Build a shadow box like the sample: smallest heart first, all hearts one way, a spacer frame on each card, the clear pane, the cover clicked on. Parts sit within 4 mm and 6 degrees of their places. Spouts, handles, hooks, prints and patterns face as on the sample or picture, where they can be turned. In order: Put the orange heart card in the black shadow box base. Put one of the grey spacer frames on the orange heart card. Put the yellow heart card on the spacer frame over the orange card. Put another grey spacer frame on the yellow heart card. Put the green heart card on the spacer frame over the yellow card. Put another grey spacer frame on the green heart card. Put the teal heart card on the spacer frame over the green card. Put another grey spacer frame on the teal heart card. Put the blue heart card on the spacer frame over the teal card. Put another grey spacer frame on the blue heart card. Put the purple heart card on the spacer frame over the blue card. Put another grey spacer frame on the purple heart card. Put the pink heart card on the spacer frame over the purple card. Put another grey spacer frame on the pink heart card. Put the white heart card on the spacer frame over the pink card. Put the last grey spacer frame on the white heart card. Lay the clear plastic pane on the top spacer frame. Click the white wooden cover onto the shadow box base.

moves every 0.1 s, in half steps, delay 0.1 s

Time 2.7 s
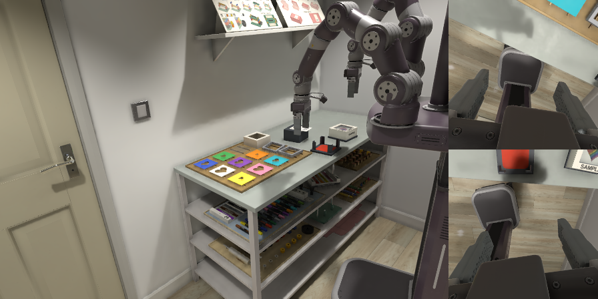C521 R653580609501600500554500584094e674470569 L576602556500600500554500584094e601491520

R500498497 L500498497
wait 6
R488498495501500501460 L493496498501500501460
R468496491503500503460 L485490498503500503460
R444494486503500506460 L470484497504500504460
R426492483504500507460 L460480498504500507460
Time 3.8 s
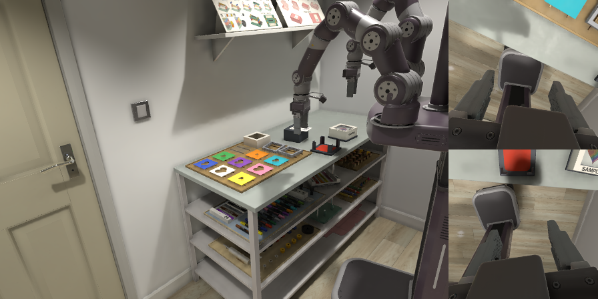C521 R650580609500600501554500584054e673470569 L575602556499600501554500584064e600490520

R415490480505500509460 L452476497505500509460
R409490480507500510486 L452476497507500510476
R406490479505498512500 L449474497507500510500
R401492479505498512500 L448472499507500510500
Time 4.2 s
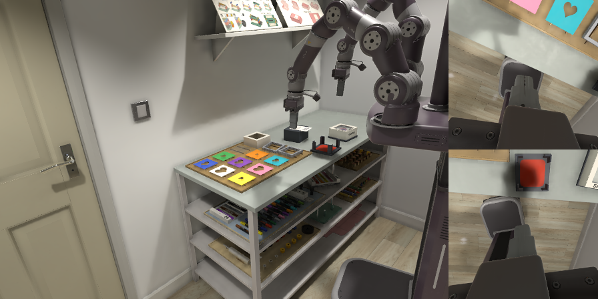C521 R633579606495600504554499584000e669470569 L566597556494600504554500584000e598489517

R396492477505500512500 L445472498507498510500
R392490476505500512500 L442472498507498510500
R389488476506500513500 L442472498507500510500
R387490475506500513500 L441470497505500512500
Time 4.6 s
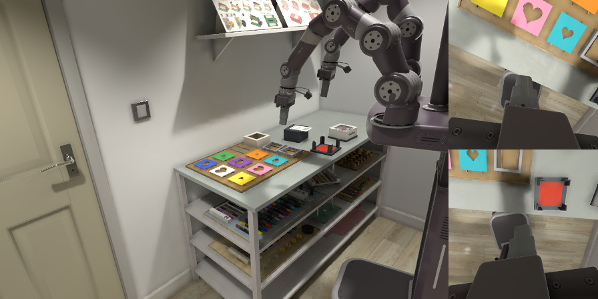C521 R612577602488599509554499584000e661472569 L554592556487599509553499585000e596488514

R388490477506498513500 L442470498506500513500
R388490477506498513500 L442470498508500512500
R389490476506500513500 L442470498508500512500
R389490476506500513500 L442470498507500510500
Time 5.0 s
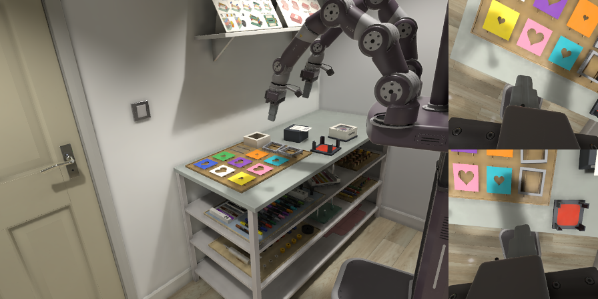C521 R586575597480597514553499585000e647477568 L540585556478597514554500584000e593487510

R389490478506500513500 L442470498507500510500
R389490478506498513500 L442472498507498510500
R389490478506498513500 L441472497506498513500
R389488478506500513500 L442470498506500513500
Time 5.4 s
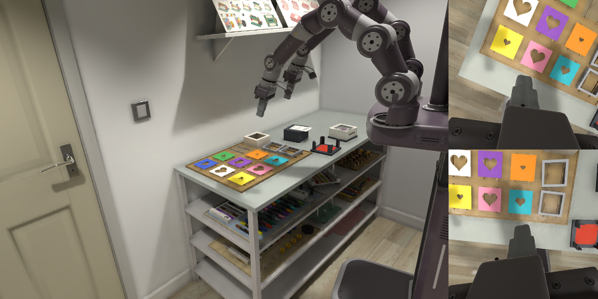C521 R566574593473595518553499585000e638482567 L529580556473594518553499585000e590488509

R393490480506500513500 L445470498505500512500
R399490480506500513500 L448472499507500510500
R409492482507498510500 L452474500507500510500
R422492484505498509500 L459478499505500509500
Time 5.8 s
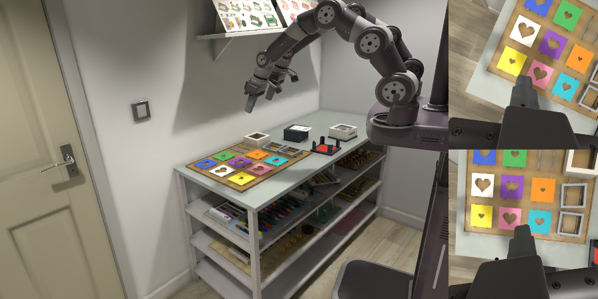C521 R543572589466591522553500585000e626491565 L517575555465591522553500585000e587489508

R441494488505500509500 L470482500504498507500
R459494494504500507500 L479486500
R475496496 L489490499503500503500
R486496499 L494494500
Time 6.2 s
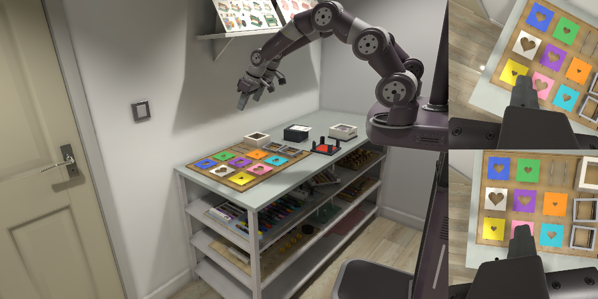C521 R529571586461589525553499585000e617500563 L509571555461589524553500585000e584490507

R494496500500500503500 L500496500
hold
hold
hold
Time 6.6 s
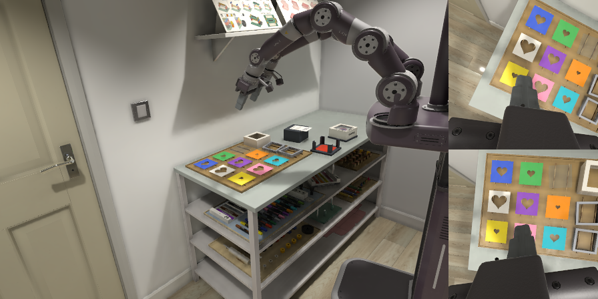C521 R527571586461589525553500585000e616501563 L508571555461588525553500585000e584490507

hold
R506498500 L503496500
L506496500
hold
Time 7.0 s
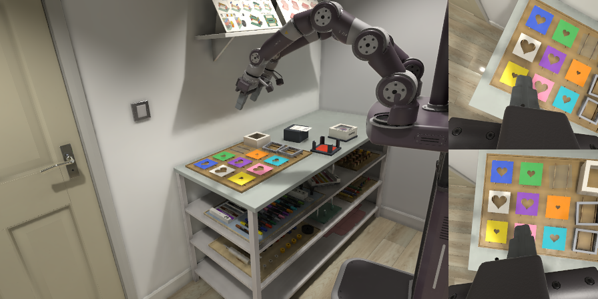C521 R527571586460588525553500585000e617501563 L508571555461588525553500585000e584490507

hold
hold
hold
B500500495
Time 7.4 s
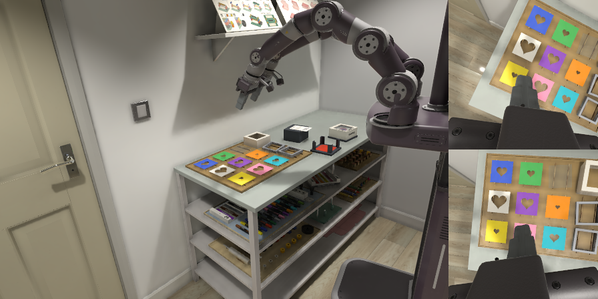C521 R527571586460588525553500585000e617500563 L509571555461588525553500585000e584490507

B502499482
B503498464
L504498504499500501500 B505497448
B505496438
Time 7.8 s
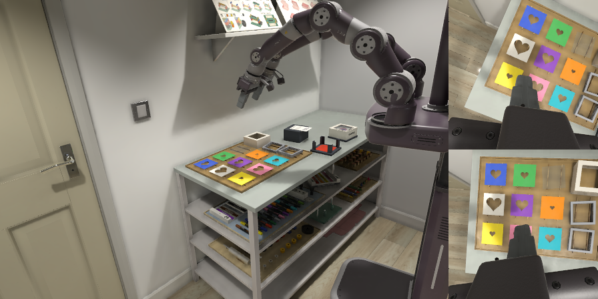C521 R533571596462588528559500581000e621501569 L512571567462588528559499581000e584490516

B506496436
B505497441
B504498453
B502498471
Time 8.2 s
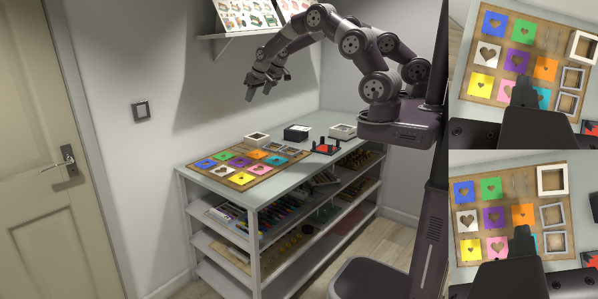C521 R548571619467589533571500571000e629500577 L522571594467588533571500571000e585490529

R502496494
hold
hold
hold
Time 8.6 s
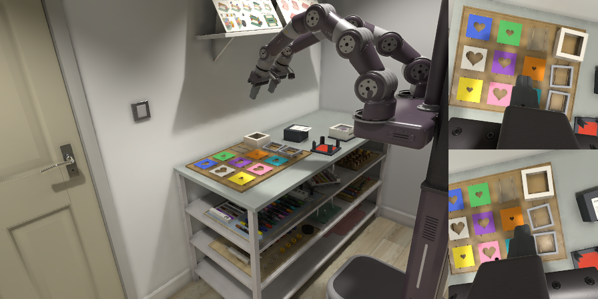C521 R553571626469588535574500567000e633500579 L527571601468588535574500567000e586490534

hold
hold
hold
hold
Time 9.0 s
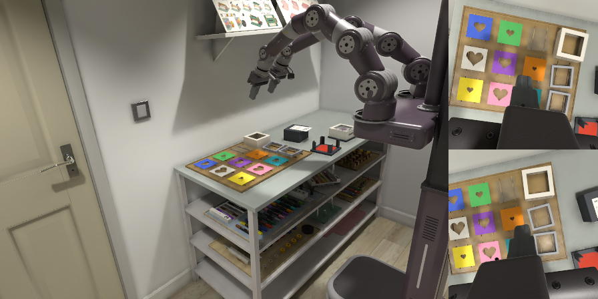C521 R553571625469588535574500567000e633500579 L526571601468588535574500567000e586490534

hold
hold
hold
hold
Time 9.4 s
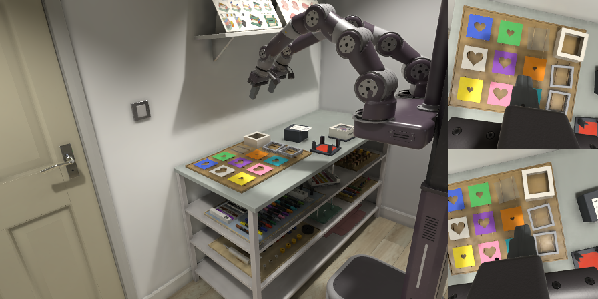C521 R553571625469588535574500567000e633500579 L526571601468588535574500567000e586490534

hold
hold
R503502499 L503502499
R503510499e499516502 L503510499e498516503
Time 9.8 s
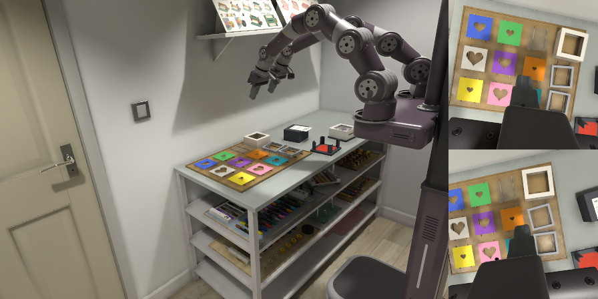C521 R553571625469588535574500567000e633500579 L526571601468588535574500567000e586490534

R503522499e499528502 L503520499e499526502
R503530499e499538502 L503530499e499536502
R503538499e499542502 L503538499e499542502
R504546498e497548501 L503548499e498548503
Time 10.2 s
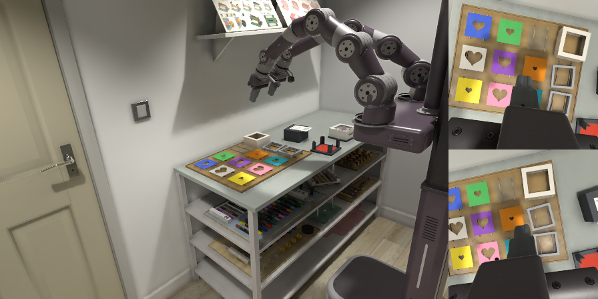C521 R553575625469588535574500567000e633505579 L526575601468588535574500567000e586494534

R504554498e496552502 L503554499e495552504
R503548499e496550502 L503548499e498550503
R503546499e496548502 L503544499e499548502
R503540499e499546502 L503538499e499544502
